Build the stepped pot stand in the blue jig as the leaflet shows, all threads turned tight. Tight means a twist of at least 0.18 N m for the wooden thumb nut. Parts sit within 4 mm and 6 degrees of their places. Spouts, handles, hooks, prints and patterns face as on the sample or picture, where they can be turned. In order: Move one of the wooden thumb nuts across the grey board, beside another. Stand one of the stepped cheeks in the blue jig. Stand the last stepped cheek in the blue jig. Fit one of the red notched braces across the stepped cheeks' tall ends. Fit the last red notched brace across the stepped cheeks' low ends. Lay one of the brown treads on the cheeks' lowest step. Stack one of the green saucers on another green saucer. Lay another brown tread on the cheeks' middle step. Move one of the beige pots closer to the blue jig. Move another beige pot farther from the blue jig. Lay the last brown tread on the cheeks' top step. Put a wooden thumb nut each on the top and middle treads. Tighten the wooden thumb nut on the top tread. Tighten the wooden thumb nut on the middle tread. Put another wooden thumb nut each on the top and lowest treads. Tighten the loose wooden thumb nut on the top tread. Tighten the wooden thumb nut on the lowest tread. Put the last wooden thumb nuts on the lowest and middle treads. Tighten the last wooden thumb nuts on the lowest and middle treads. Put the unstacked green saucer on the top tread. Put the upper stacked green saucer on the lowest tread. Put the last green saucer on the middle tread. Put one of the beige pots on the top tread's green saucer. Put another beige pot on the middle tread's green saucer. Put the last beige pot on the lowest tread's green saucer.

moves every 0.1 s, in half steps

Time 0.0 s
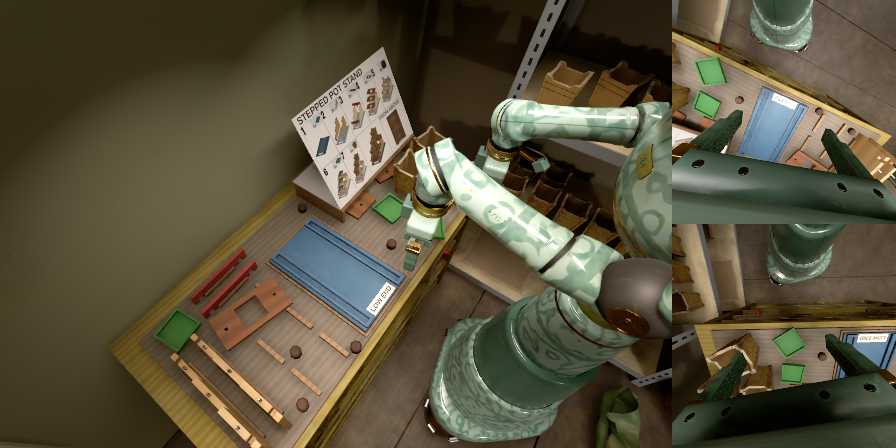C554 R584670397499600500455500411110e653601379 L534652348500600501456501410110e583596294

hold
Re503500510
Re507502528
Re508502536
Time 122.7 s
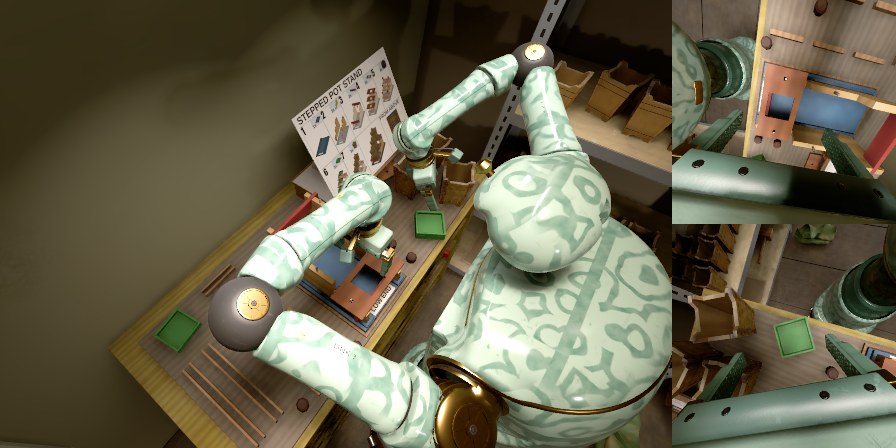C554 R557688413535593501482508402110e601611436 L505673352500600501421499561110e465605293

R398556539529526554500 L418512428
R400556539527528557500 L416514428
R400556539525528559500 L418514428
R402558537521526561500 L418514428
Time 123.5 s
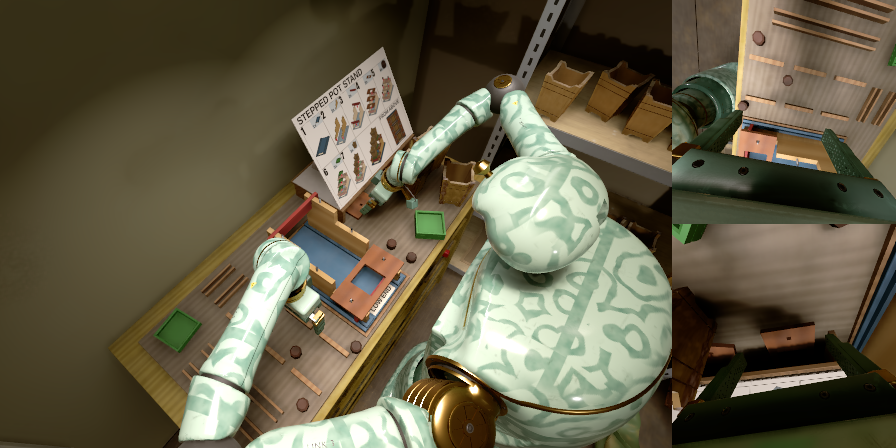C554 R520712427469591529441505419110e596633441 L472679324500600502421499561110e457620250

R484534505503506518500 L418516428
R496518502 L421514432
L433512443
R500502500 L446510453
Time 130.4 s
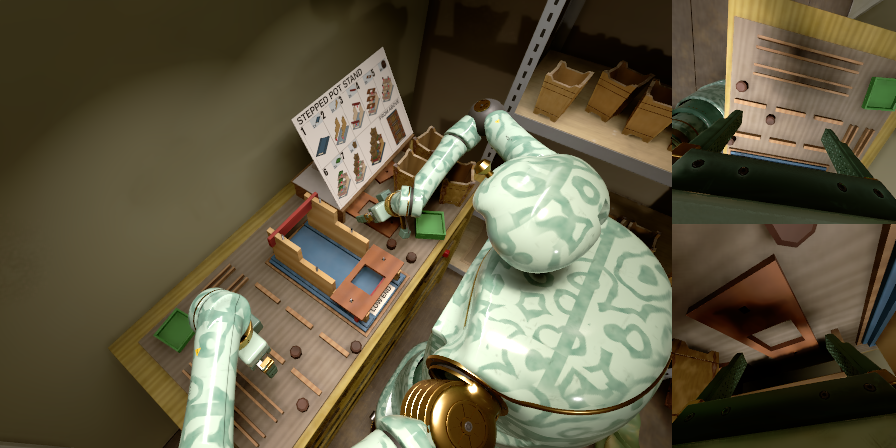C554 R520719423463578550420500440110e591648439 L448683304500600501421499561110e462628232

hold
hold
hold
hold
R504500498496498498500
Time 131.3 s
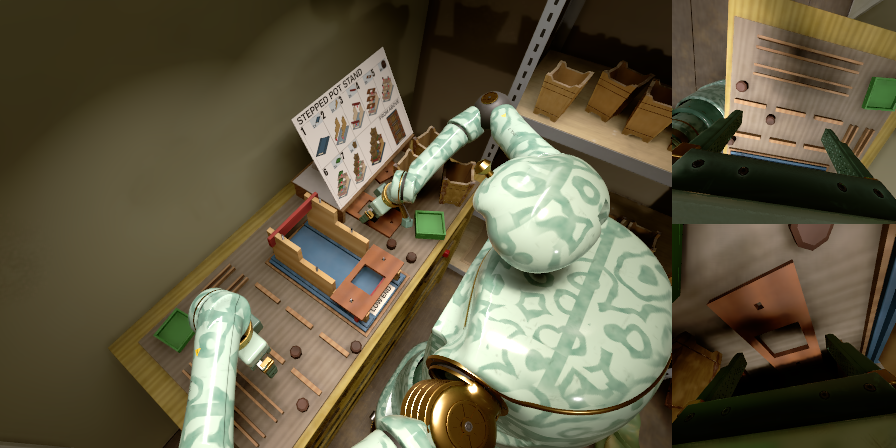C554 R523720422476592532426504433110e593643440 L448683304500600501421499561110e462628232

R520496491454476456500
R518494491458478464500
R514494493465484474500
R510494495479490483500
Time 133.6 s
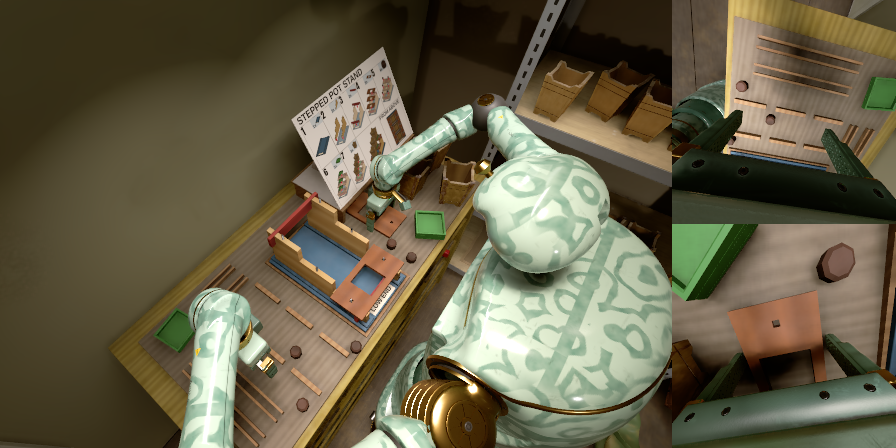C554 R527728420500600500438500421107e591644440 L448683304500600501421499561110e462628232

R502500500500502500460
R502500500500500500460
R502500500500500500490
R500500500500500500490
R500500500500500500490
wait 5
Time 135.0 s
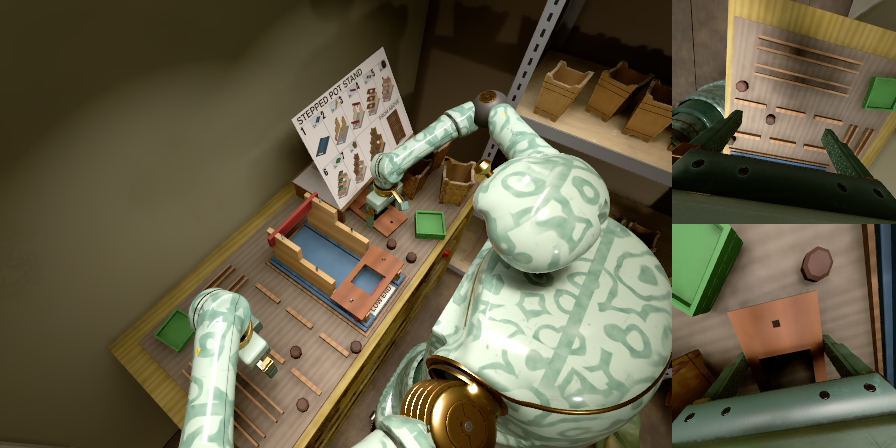C554 R527724419500600500425500434099e591642440 L448683304500600501421499561110e462628232

R493480476500562500500
R489484473500566500500
R485486471500564500500
R485490471500564500500
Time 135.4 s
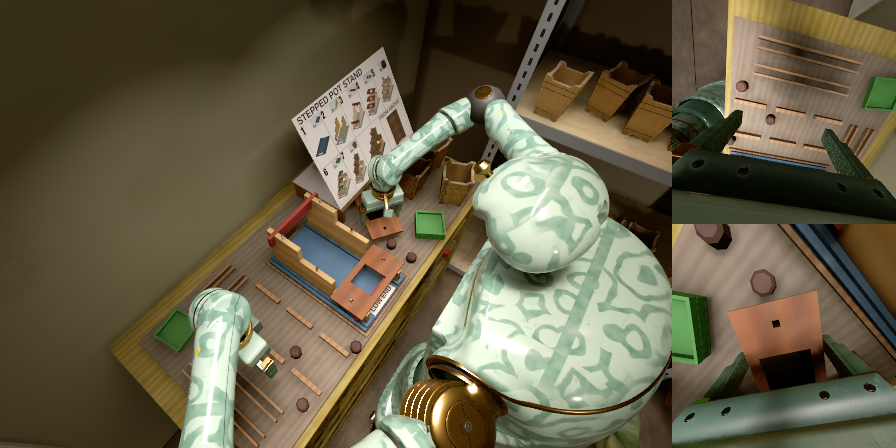C554 R525721413500600501403500475099e587638439 L448683304500600501421499561110e462628232

R485494471500564500500
R485494471500564500500
R485494473500564500500
R485494473500560502500
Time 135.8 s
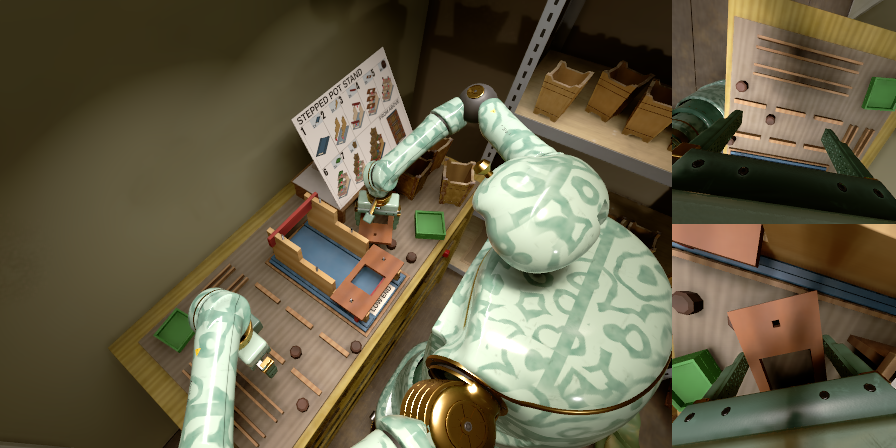C554 R522720408501600500401500516099e581635437 L448683304500600501421499561110e462628232

R487482475500546502500
R489462481500528500500
R495430490
R498406494
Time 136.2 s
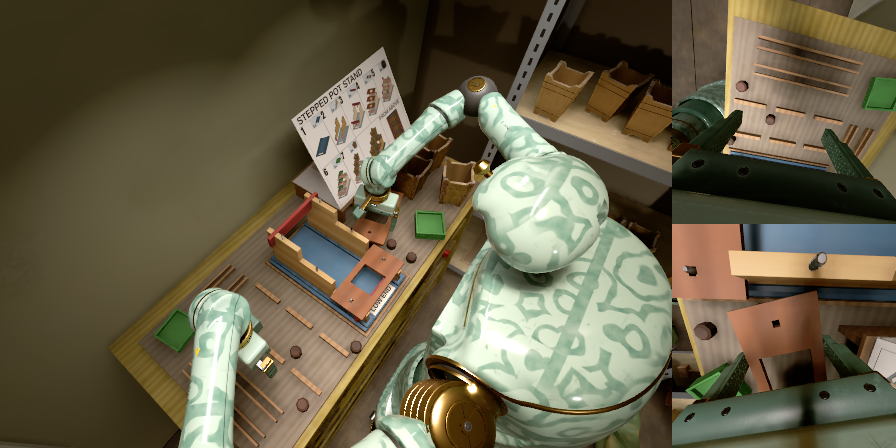C554 R520713404500600500408500539099e578629436 L448683304500600501421499561110e462628232

R500392500502500500500
R502392500500498500500
R500400500500486498500
R498412498500472498500
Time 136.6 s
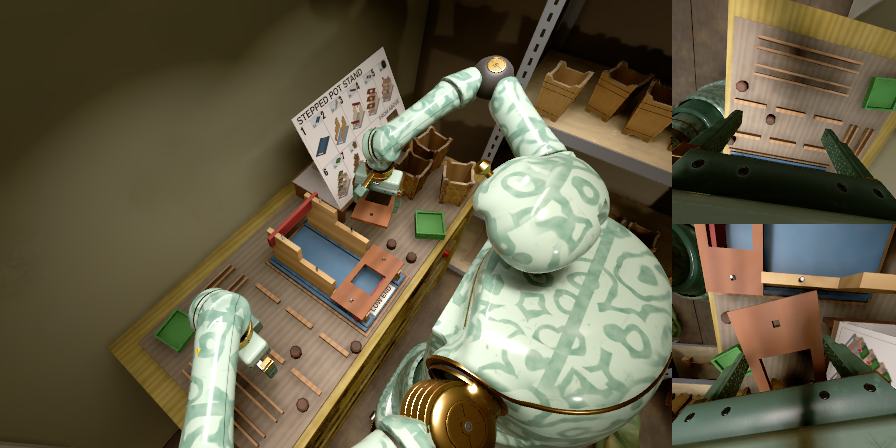C554 R520691404500600500407500536099e582616435 L448683304500600501421499561110e462628232

R494436494500456500500
R492458492500442500500
R490472492500436500500
R489476487500434500500
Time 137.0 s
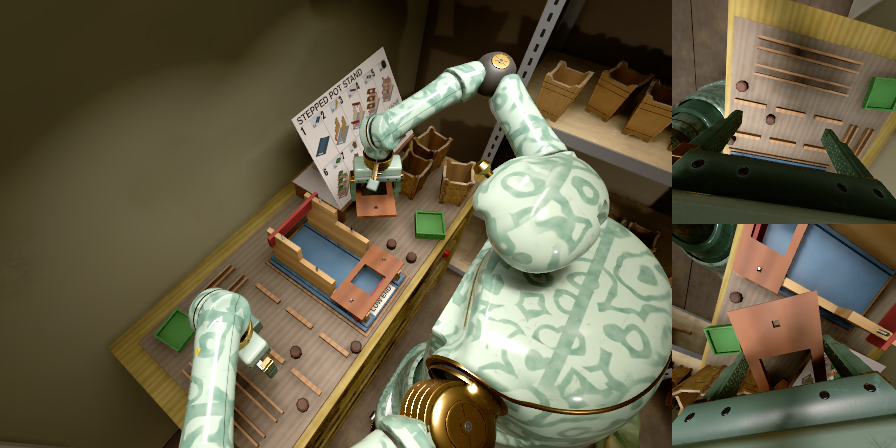C554 R518680403500600501400500498099e582614434 L448683304500600501421499561110e462628232

R487478485500436500500
R485480483500436500500
R483484481500438500500
R481488481500436500500
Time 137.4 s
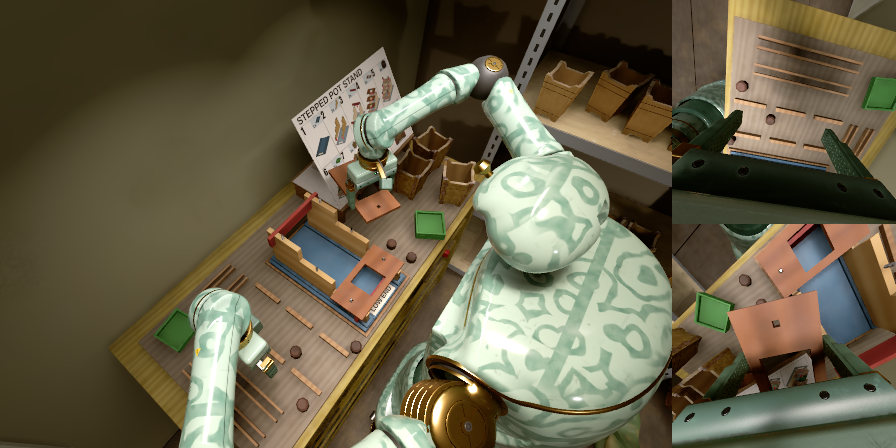C554 R514676399500600500415500447099e578615433 L448683304500600501421499561110e462628232

R481488481502436502500
R481490479500436502500
R481492479500438500500
R479496479500438500500
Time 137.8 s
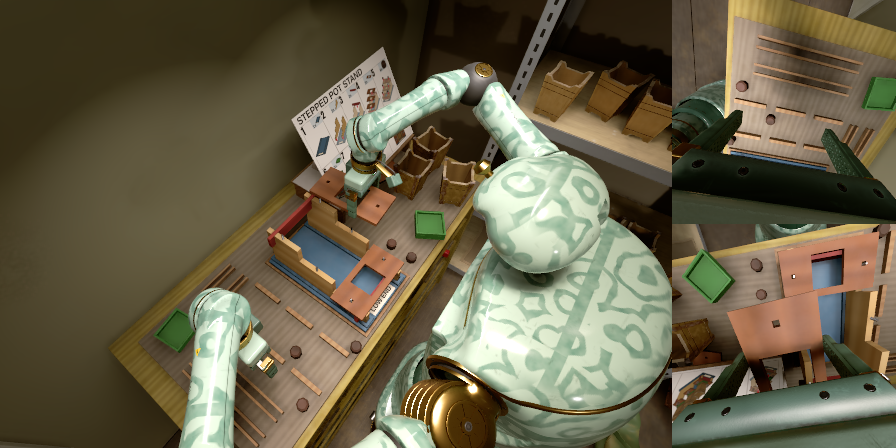C554 R510674394500600501448500414099e573618431 L448683304500600501421499561110e462628232

R479496477500436500500
R479496477500436500500e470524490
R481498479500438502500e470530490
R481500479500436502500
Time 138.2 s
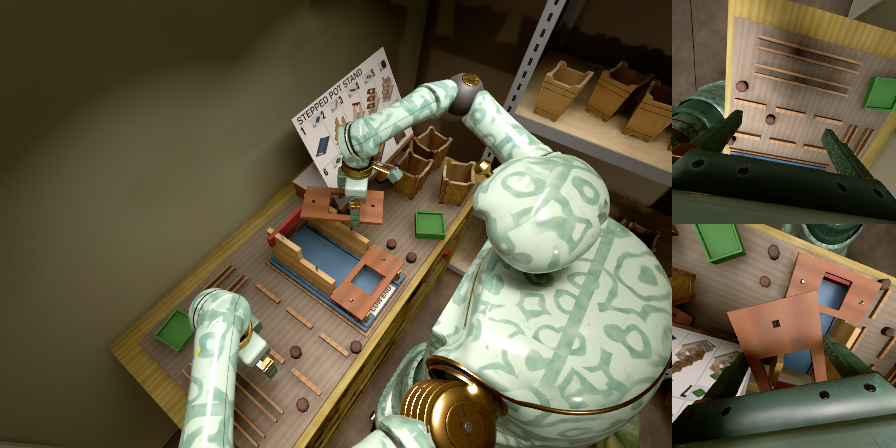C554 R505674390500600500493500400099e567623429 L448683304500600501421499561110e462628232

R479500477500436502500
R479500479502436500500
R479504479502438500500
R481506479500436502500
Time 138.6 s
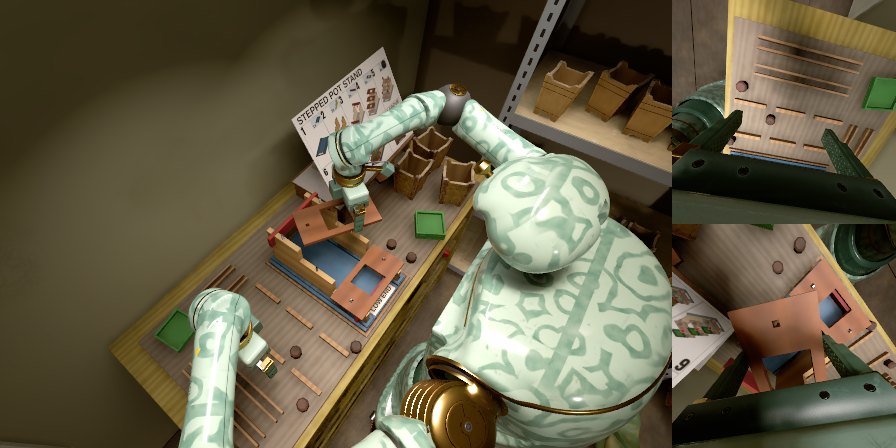C554 R500675385500600501540501408099e561628426 L448683304500600501421499561110e462628232

R481510479500436502500
R483514481500438500500
R487534483500446500500e483550489
R491552488500458500500e486564491
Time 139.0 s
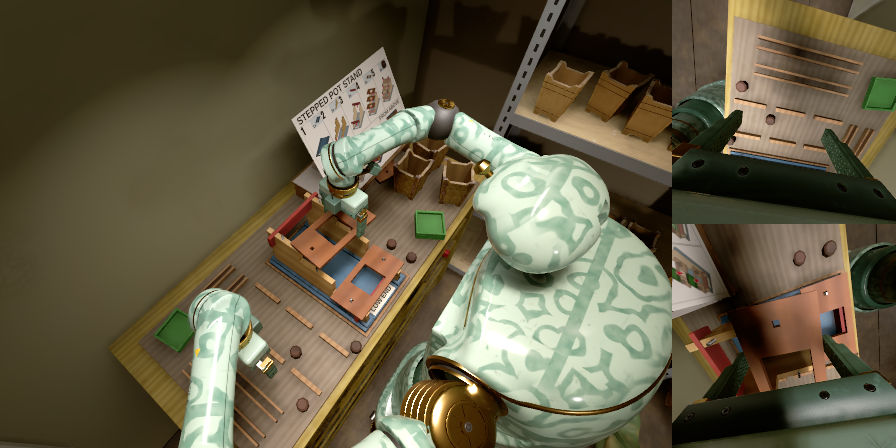C554 R497681381500600500574501433099e556636423 L448683304500600501421499561110e462628232

R494562494500476500500
R498558498
R502538498
R502518500
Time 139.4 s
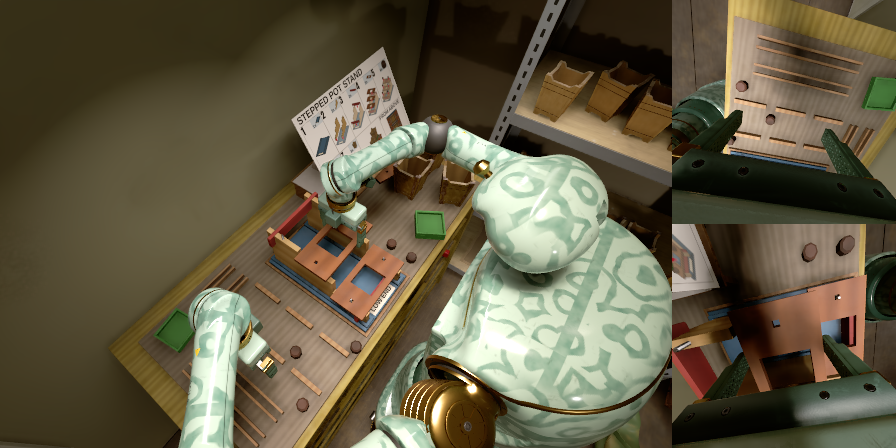C554 R496691381500600501579501439099e555646423 L448683304500600501421499561110e462628232

R500504500
R500502500
hold
hold
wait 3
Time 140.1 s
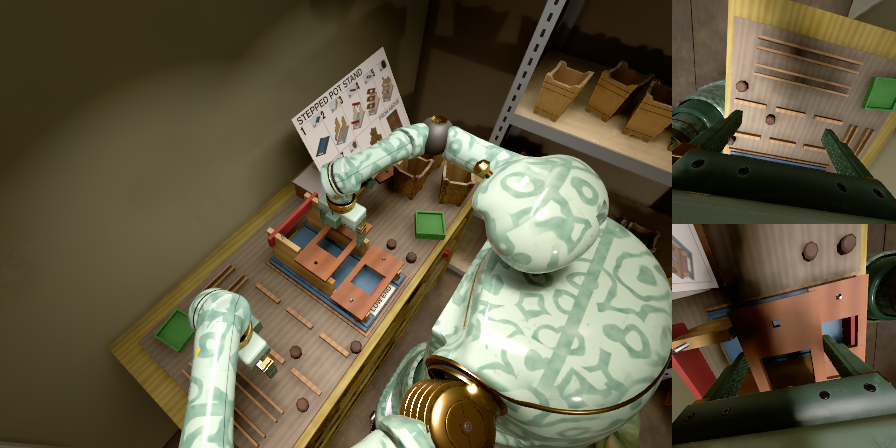C554 R496692381500600500579501438099e555647422 L448683304500600501421499561110e462628232

R502502500
R502508500
R502514500
R502518500
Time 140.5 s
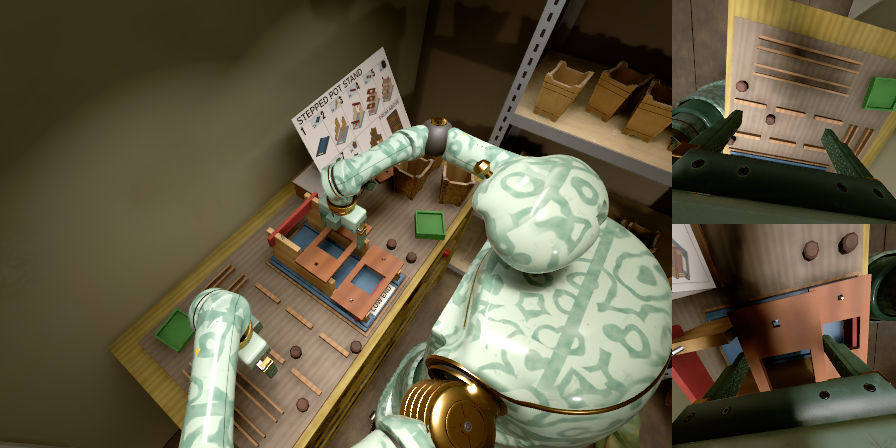C554 R496693381500600500579500438099e555648423 L448683304500600501421499561110e462628232

R502520500
R502522498
R502522498
R500518500
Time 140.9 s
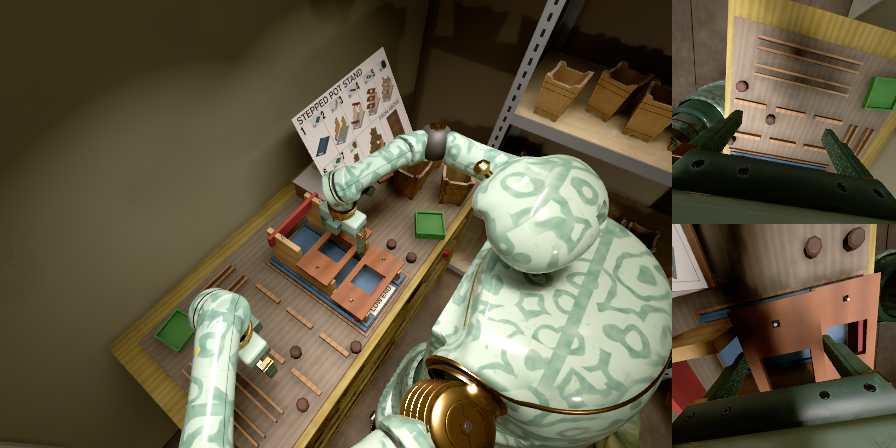C554 R497699381500600500579501438099e556651422 L448683304500600501421499561110e462628232

R500512500
R500506500
hold
hold
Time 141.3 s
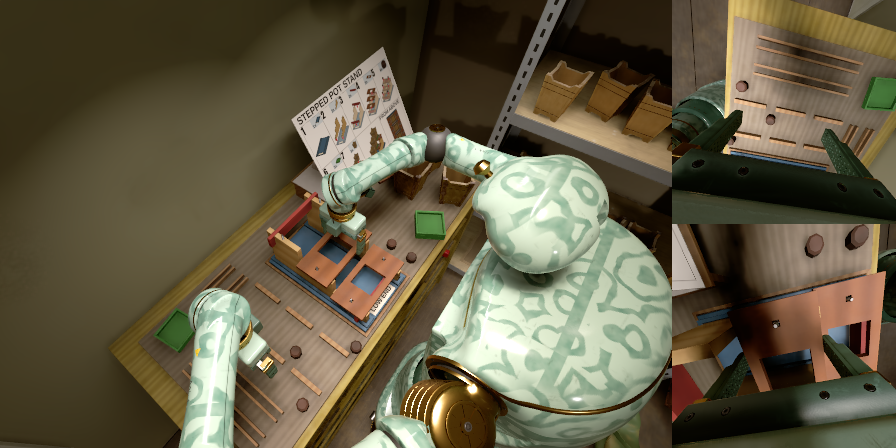C554 R496700381500600501579501438099e556653422 L448683304500600501421499561110e462628232

R502500500500500500511
hold
hold
hold
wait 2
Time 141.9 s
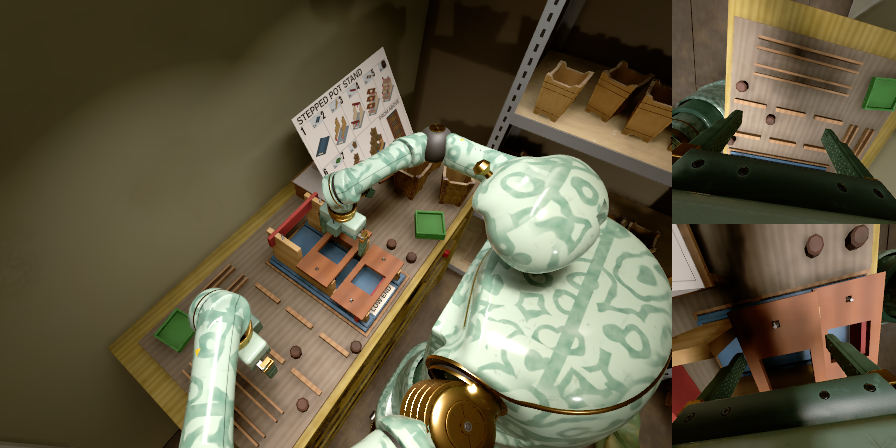C554 R497700381500600501579500438110e556653422 L448683304500600501421499561110e462628232

R500486500
R500470500
R500448498
R504430500
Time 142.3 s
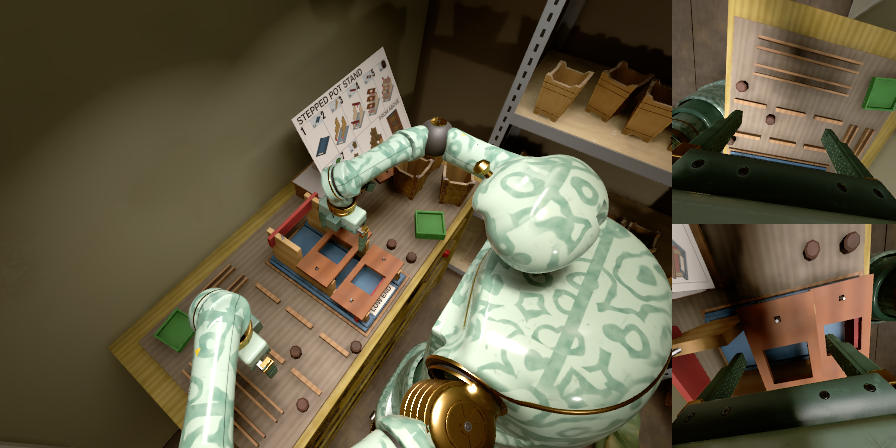C554 R496694381500600501579501438110e555648423 L448683304500600501421499561110e462628232

R513422513e509448512
R527426529
R543456552
R558490571
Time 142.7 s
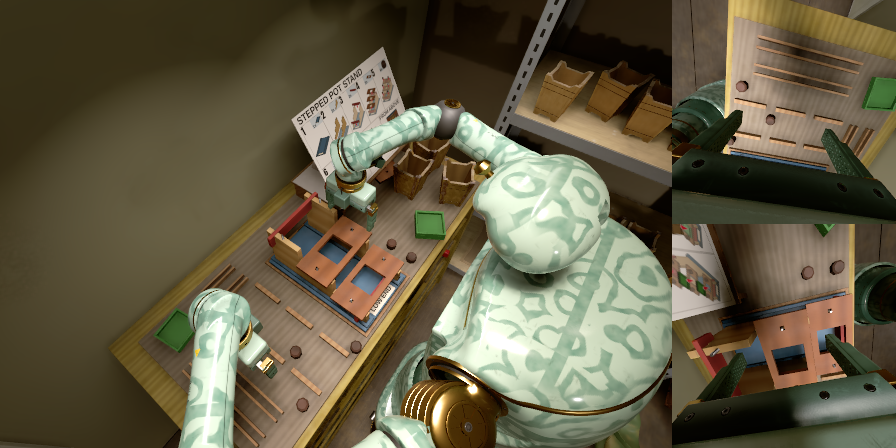C554 R503681389499600501579501438110e561639427 L448683304500600501421499561110e462628232

R566510579
R568514580e586522542
R568514580
R568516580
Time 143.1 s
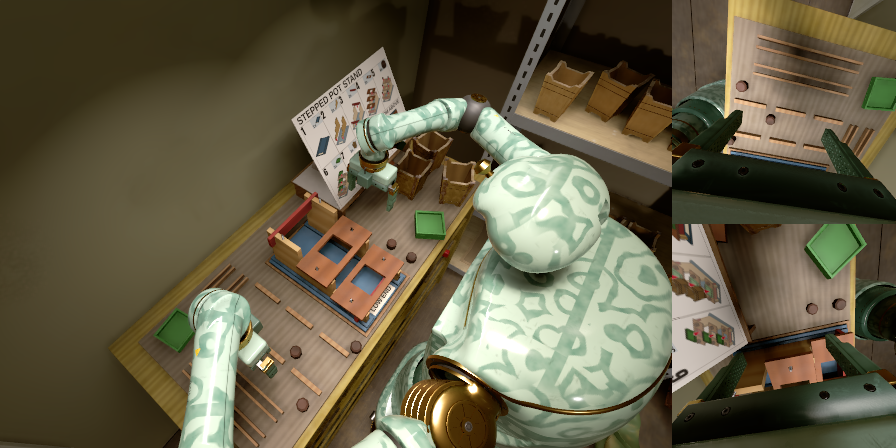C554 R517683406499600500579501438110e579642437 L448683304500600501421499561110e462628232

R566516579
R566514579
R566514579
R566514579500500500500
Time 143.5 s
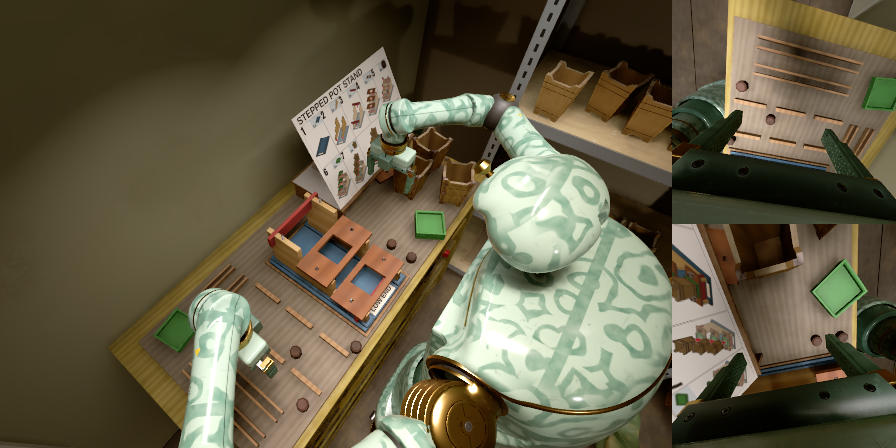C554 R531687423499600500579500438110e598645441 L448683304500600501421499561110e462628232

R566514577
R566514579e576516496
R566514577e570512494
R562514573
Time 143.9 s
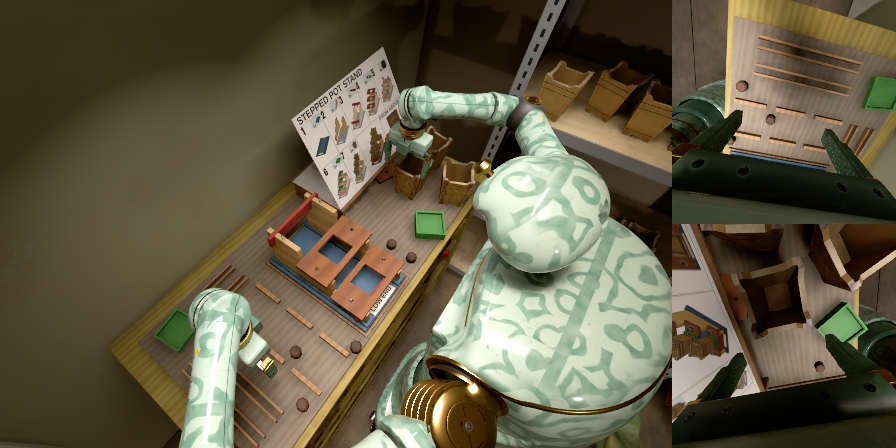C554 R545690440499600500579501438110e615648440 L448683304500600501421499561110e462628232

R553510563
R542508548
R526506531
R511502515
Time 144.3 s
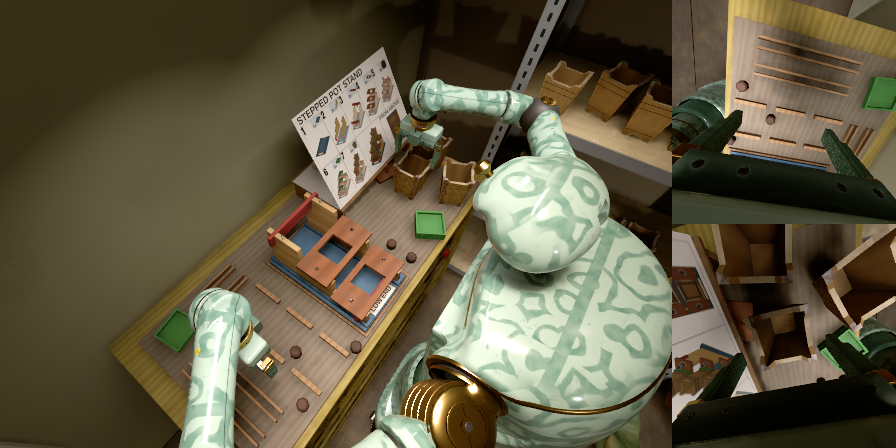C554 R552691449499600500579500438110e624647439 L448683304500600501421499561110e462628232

R504500504
hold
hold
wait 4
R500502500
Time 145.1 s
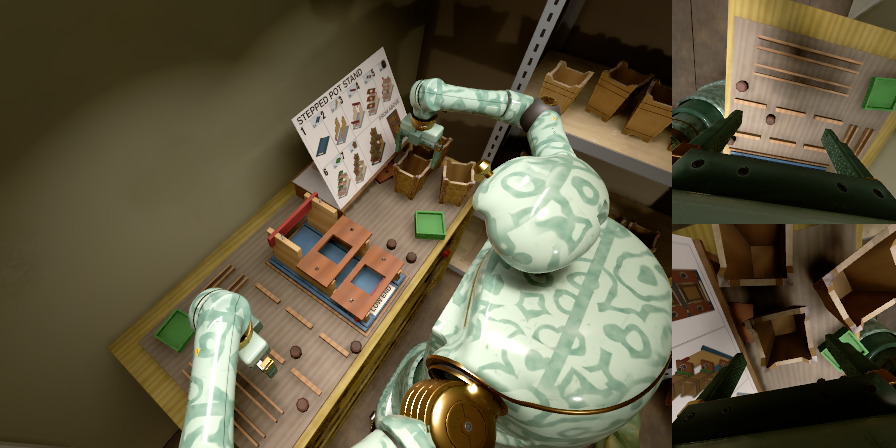C554 R552692449500600500579500438110e624647439 L448683304500600501421499561110e462628232

R500510500
R500524500
R500538500
R500544498
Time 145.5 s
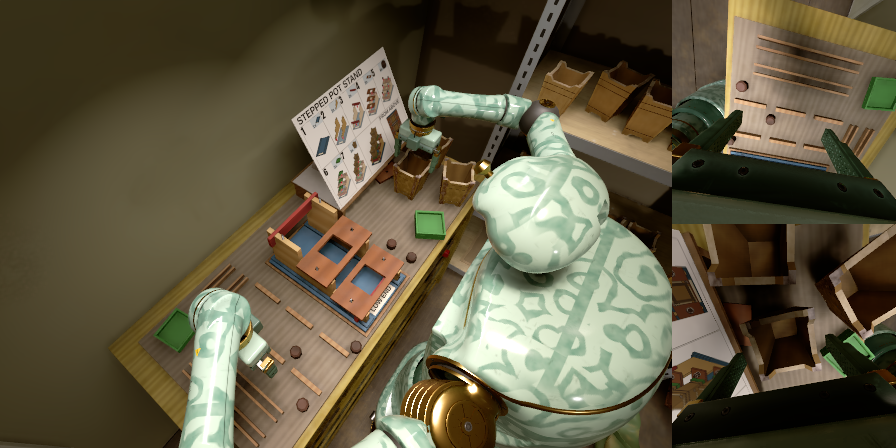C554 R552698449500600500579500438110e624649438 L448683304500600501421499561110e462628232

R502544498
R502536500
R502528500
R500520500
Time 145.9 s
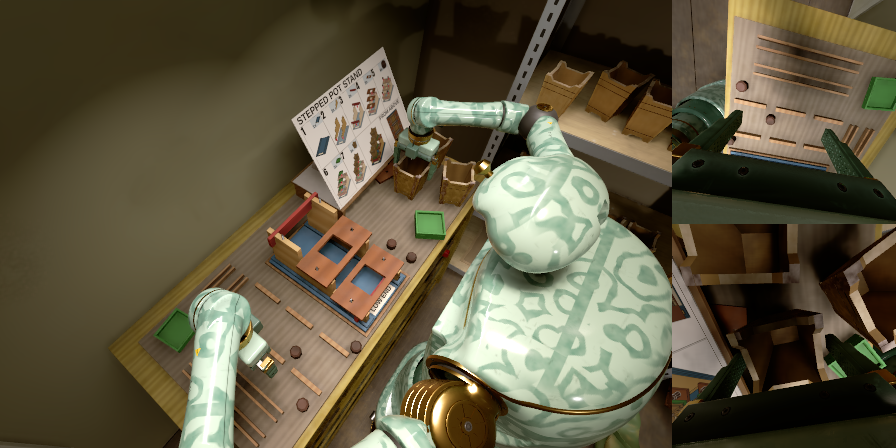C554 R552705449500600500579500438110e624652438 L448683304500600501421499561110e462628232

R500512498
hold
hold
hold
R500500500500502500460
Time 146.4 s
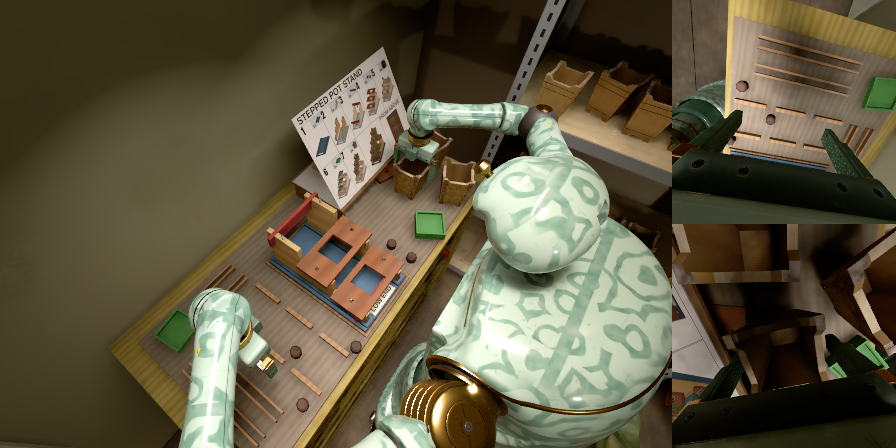C554 R552706449500600500579500438110e624652438 L448683304500600501421499561110e462628232

R500500500500502500460
R500498500500500500460
R500498500500500500490
R500498500500500500490
R502498500500500500490
hold
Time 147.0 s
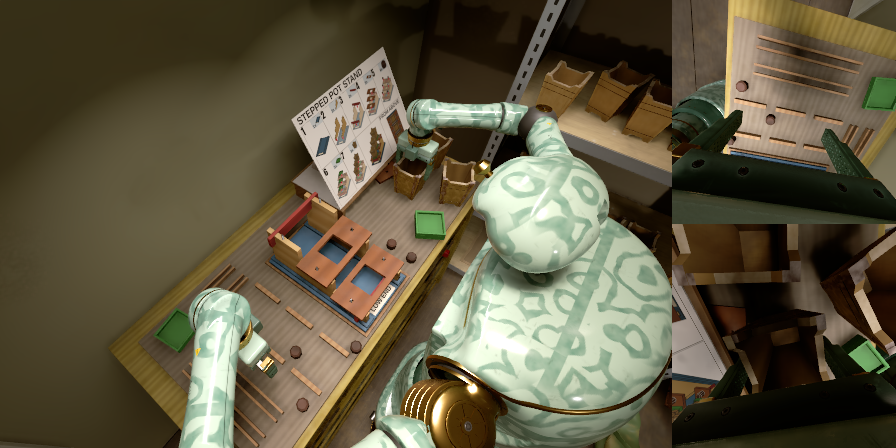C554 R552706449500600500578500438090e624653438 L448683304500600501421499561110e462628232

hold
R500498498
hold
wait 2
R500490500
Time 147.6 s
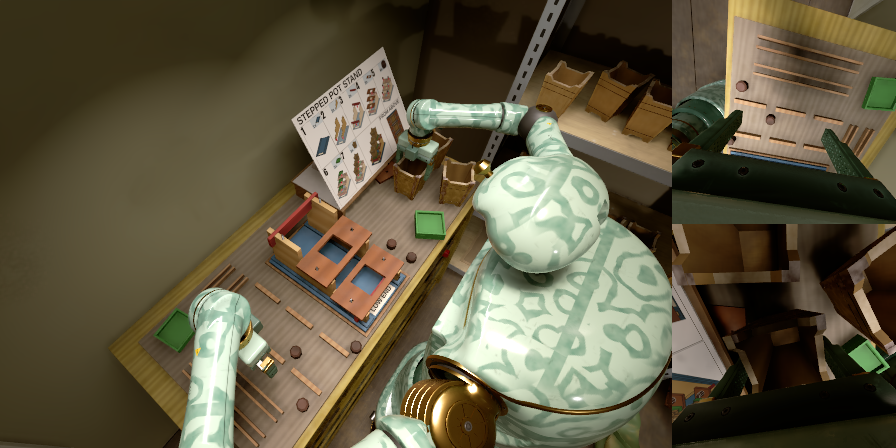C554 R552706449500600500578500438090e624652438 L448683304500600501421499561110e462628232

R498482498
R493470490
R481462479
R460466458
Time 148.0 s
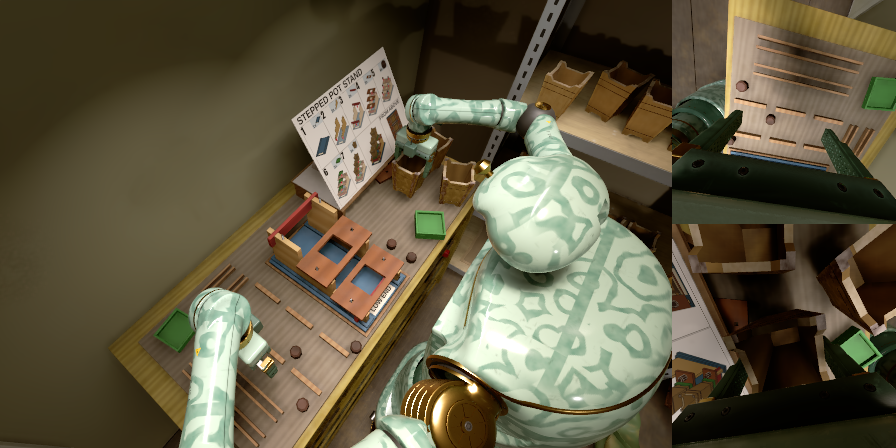C554 R549700446500600500578500438090e623651438 L448683304500600501421499561110e462628232

R441478441
R431488430
R430492426
R430494426
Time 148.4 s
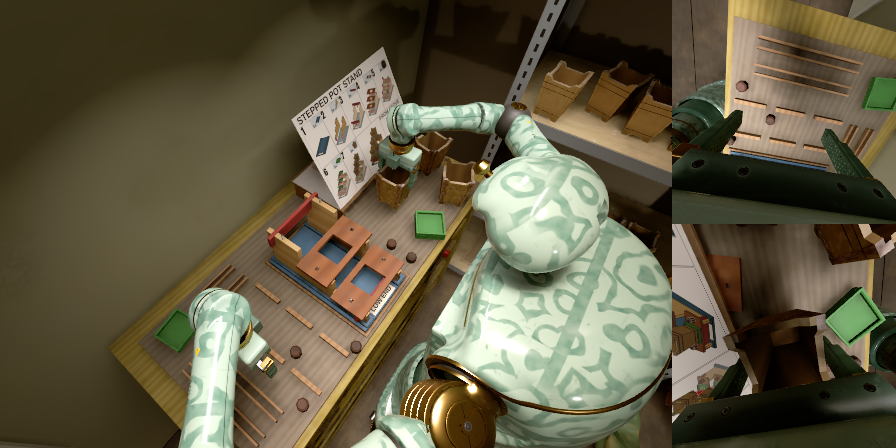C554 R535698431500600500578500438090e609652440 L448683304500600501421499561110e462628232

R430494426
R432496428
R433502431
R447514445
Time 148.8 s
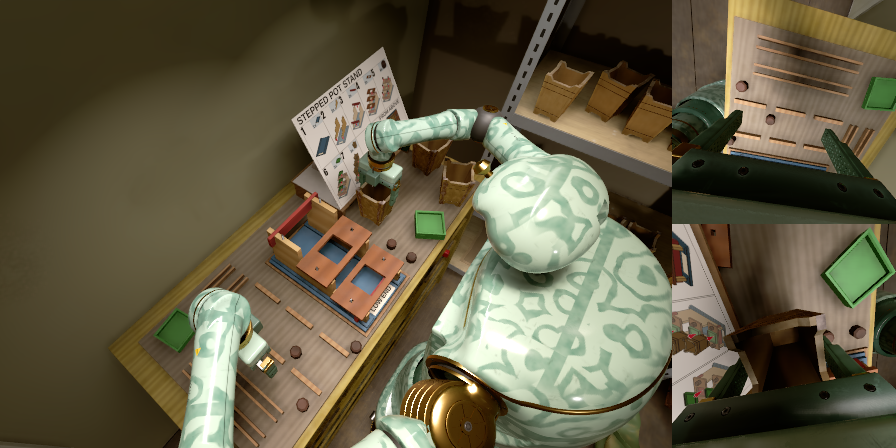C554 R520698417500600500578500438090e591653439 L448683304500600501421499561110e462628232

R466524462
R485522483
R496514496
hold
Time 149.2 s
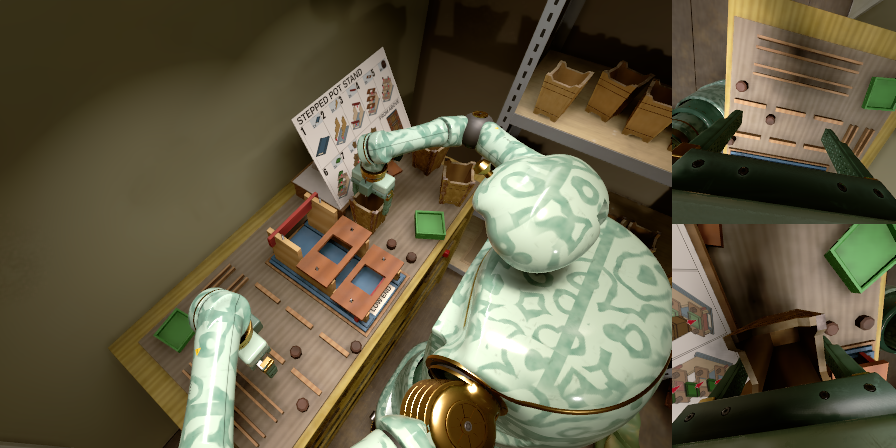C554 R517702413500600500578500438090e586655437 L448683304500600501421499561110e462628232

hold
hold
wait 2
R502502500
R502506500
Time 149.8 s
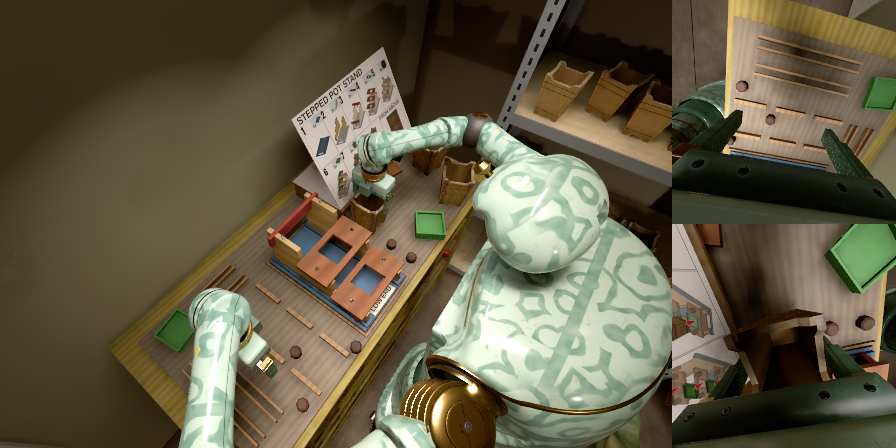C554 R517703413500600500578500438090e586656437 L448683304500600501421499561110e462628232

R500512500
R500514500
R502512498
R502508500
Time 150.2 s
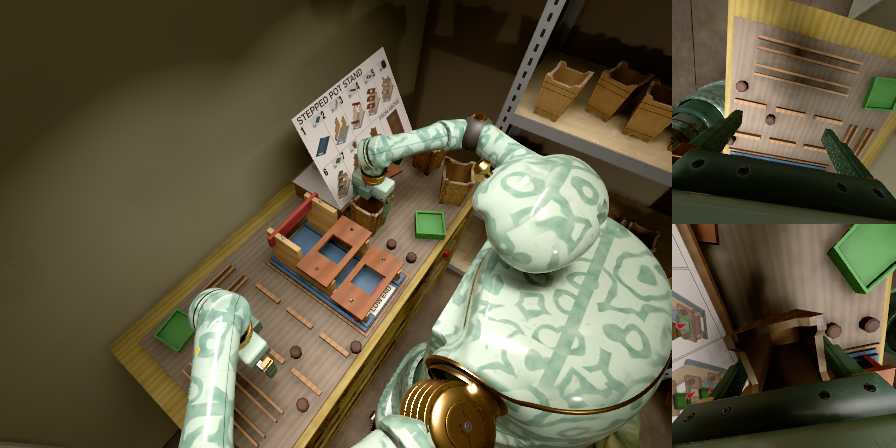C554 R517706413500600500578500438090e586658436 L448683304500600501421499561110e462628232

hold
hold
hold
R500498498500500500520
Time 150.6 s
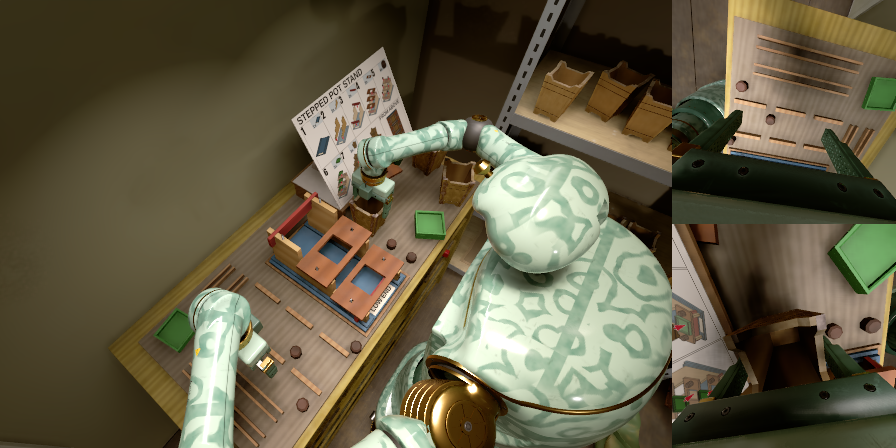C554 R517706414500600500578500438090e586658436 L448683304500600501421499561110e462628232

hold
hold
hold
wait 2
R502486500
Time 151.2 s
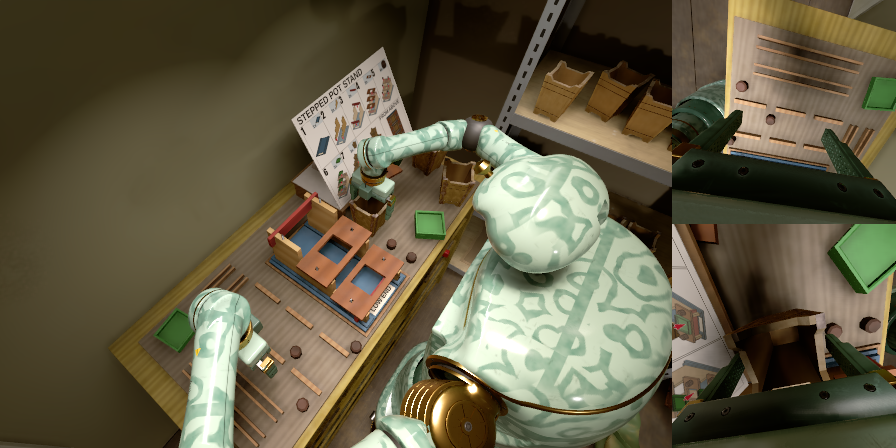C554 R517706413500600500578500438110e586658436 L448683304500600501421499561110e462628232

R502470500
R500446500
R508432502500502498500
R541438518498520492500
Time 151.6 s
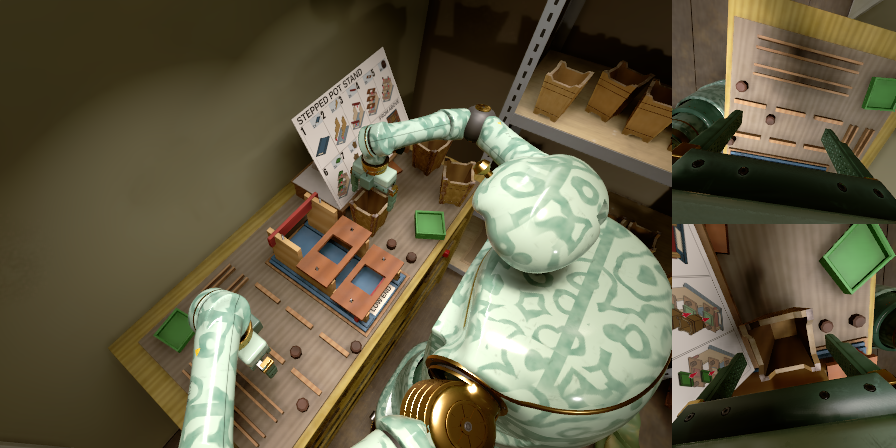C554 R518696414500600500578500437110e586651438 L448683304500600501421499561110e462628232

R576458534497540482500
R600478543499552476500
R606494545501556472500
R608502548504560470500
